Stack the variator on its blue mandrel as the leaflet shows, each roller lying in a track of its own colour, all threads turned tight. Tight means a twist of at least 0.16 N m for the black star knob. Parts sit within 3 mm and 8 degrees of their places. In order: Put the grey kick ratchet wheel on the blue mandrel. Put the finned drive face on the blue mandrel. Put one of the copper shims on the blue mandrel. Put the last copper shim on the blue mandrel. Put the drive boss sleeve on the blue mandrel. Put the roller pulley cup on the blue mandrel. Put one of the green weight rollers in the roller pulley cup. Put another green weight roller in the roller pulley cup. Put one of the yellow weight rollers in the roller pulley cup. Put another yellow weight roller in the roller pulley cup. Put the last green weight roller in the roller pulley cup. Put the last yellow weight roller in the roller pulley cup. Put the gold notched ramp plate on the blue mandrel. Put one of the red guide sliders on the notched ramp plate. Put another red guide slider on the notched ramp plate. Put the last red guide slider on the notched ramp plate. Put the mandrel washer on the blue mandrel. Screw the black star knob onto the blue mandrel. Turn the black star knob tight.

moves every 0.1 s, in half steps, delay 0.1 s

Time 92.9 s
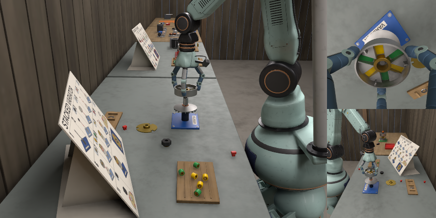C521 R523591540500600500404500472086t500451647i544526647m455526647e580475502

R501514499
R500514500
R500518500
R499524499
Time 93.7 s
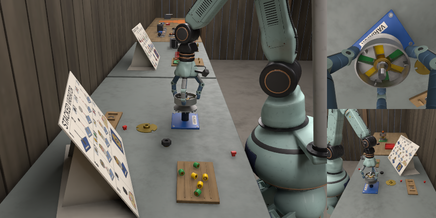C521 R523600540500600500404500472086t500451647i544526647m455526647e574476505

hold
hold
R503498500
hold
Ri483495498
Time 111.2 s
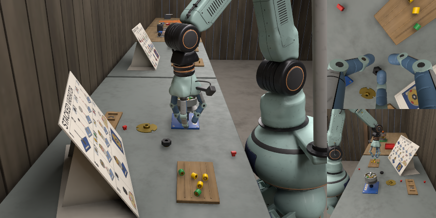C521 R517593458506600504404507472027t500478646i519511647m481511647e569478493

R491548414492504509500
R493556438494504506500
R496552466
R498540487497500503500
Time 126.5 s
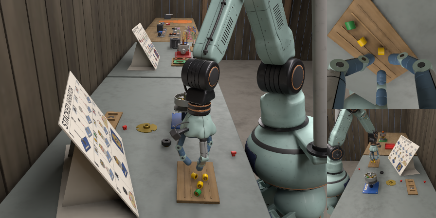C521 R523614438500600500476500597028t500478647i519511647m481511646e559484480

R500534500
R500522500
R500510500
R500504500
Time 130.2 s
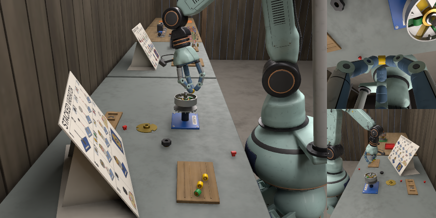C521 R527582518527595481578490561011t500486647i513508647m490506645e579475502

R504506592505522489500
R503522572505516491500
R501532542
R500534517503504497500
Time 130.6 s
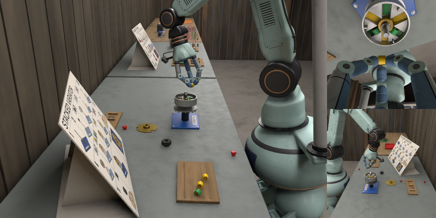C521 R528584536530593479586483548011t500486647i513508647m490506645e571478508

R500522503
hold
hold
hold
R499516501
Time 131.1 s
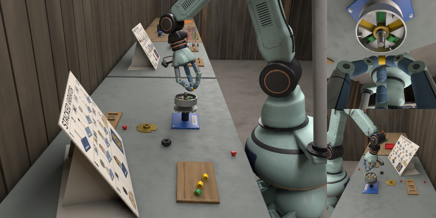C521 R528587537531593479586482547011t500486647i513508647m490506645e567479510

R499530501
R500532500
R500528500
R501524499
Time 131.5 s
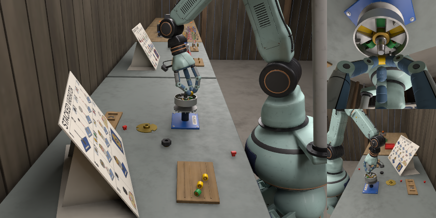C521 R528592537531593479586482547011t500486647i513508647m490506645e565480511

R500518500
R500510500
hold
hold
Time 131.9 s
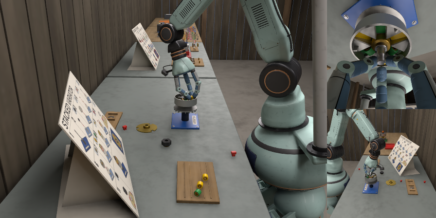C521 R528596537531593479586482547011t500486647i513508647m490506645e563481513

hold
Rt500501500i498498499
Rt500499500i499500500
Rt500498500i502501500m498501500
Rt500498500i503501500
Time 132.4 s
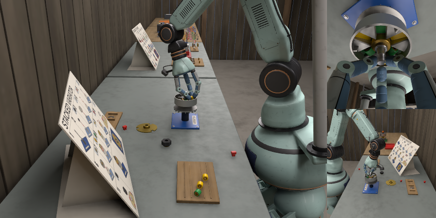C521 R528596537531593479586482547012t500485647i513509647m490506645e563481513

hold
Rt500498500
Rm498501501
Rm498501501
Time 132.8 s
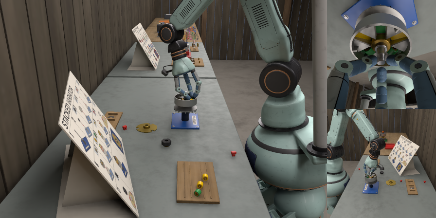C521 R528596537531593479586482547016t500483647i515509647m488507645e563481513

Rm498501501
hold
hold
R500484500t500496500i504502500m495503501
R499464499
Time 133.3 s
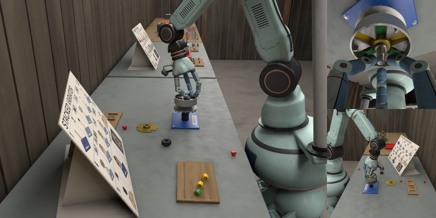C521 R528596537531593479586482547018t500482647i515509647m486508646e563481513

R500444497500498500500i503501500
R500434489500494500500m498501500
R499444463499488504500
R501464435496482507500
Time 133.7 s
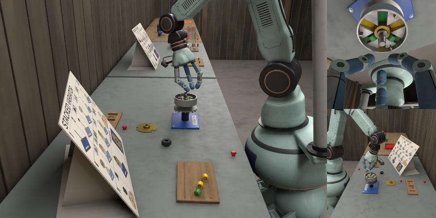C521 R528585536531593480586482549027t500478647i519511647m482511647e569478509

R501486412495474511500
R500500398495468514500
R500510395495462514500
R500514398493458516500
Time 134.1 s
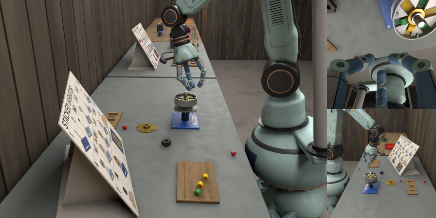C521 R528581518527595483576490564027t500478647i519511647m481511647e579475502

R501516401492456517500
R501516401493454516500
R501518404493452516500
R499518405495452517500
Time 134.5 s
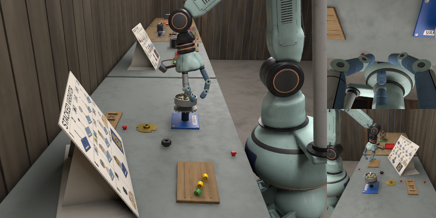C521 R528584496521597488551500586027t500478647i519511647m481511647e586474501

R501518404496450516500
R501520404497450514500
R501520404497450514500
R499522402499452513500
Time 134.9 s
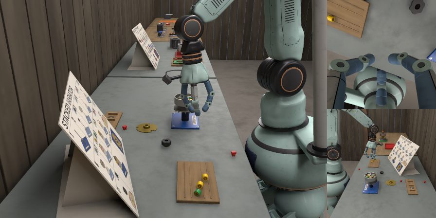C521 R527588475513599493515505599027t500478647i519511647m481511647e585474502

R501524401499454513500
R500526398500456511500
R500530398502458510500
R499538400502462507500
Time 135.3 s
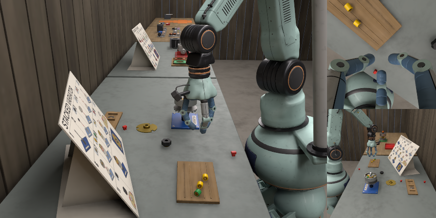C521 R527593454505600498480503598027t500478647i519511647m481511647e576476498

R499548417500470506500
R499556441500480506500
R499552466500488503500
R500538489499494501500
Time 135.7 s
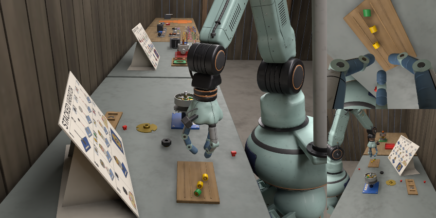C521 R527603436501600501458500591027t500478647i519511647m481511647e566480485

R500520497
R500506500
hold
hold
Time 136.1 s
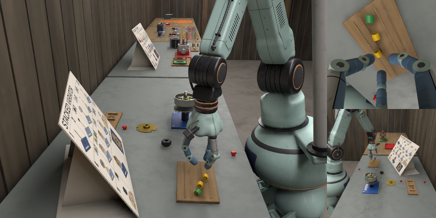C521 R527608435500600500455500589027t500478647i519511647m481511647e563482482

R499528501
R499552501
R499554499
R500540500
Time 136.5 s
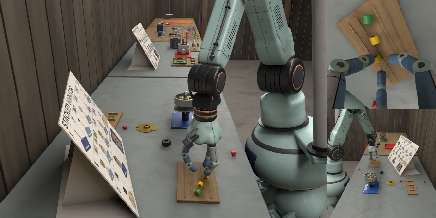C521 R527617435500600500455500589027t500478647i519511647m481511647e559485477

R501520501
hold
hold
R500500500t500506500i494497500m505497500
Ri490495500m509495500
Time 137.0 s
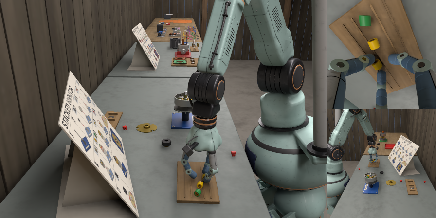C521 R527619435500600500455500589027t500479647i519511647m481511647e557486476

Rt500506500i495497500m504497500
Rt500506500i495497500m505497500
Rt500503498i497498498m503498498
Ri497498498m504497498
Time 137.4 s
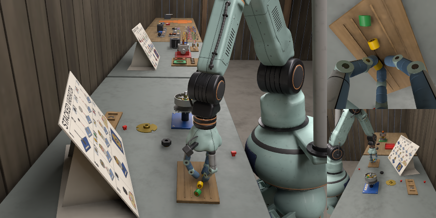C521 R527619435500600500455500589013t500485648i511507647m487508647e557486476

hold
Rm502497498
hold
hold
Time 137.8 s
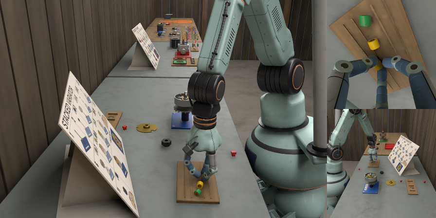C521 R527619435500600500455500589010t500485646i509505645m488508646e557486476

R500484500
R500466503
R498448517499498501500
R494440538499496504500
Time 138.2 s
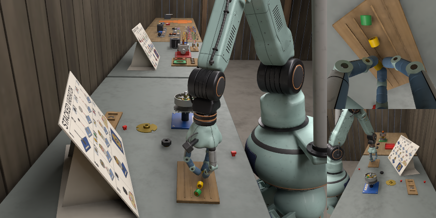C521 R527615435500600500455500589010t500485646i509505645m488508646e559485478

R488442574497492506500
R483452602496488507500
R480460616496484510500
R482468618497482511500
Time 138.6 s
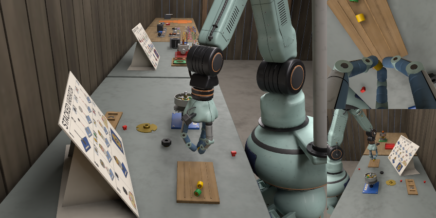C521 R524603450496600497450500587010t500485646i509505645m488508646e571478493

R482472618499482513500
R480474619497480514500
R480474619497480514500
R482472621499480516500
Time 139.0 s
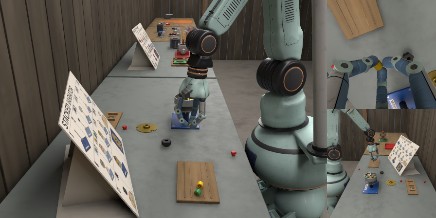C521 R520597475487599492438498579010t500485646i509505645m488508646e586474503

R484470618499480516500
R487468618499480516500
R489466622502480516500t500503499m501496499
R491464622502482516500
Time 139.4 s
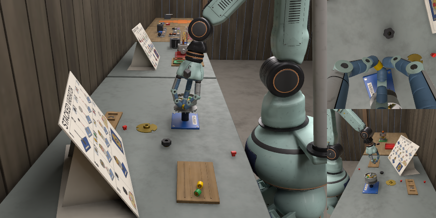C521 R517590501477596487428492569010t500485646i509505645m488508646e597473499

R497468619502486513500
R500472616502488510500
R501490598502490507500
R502510576502494507500
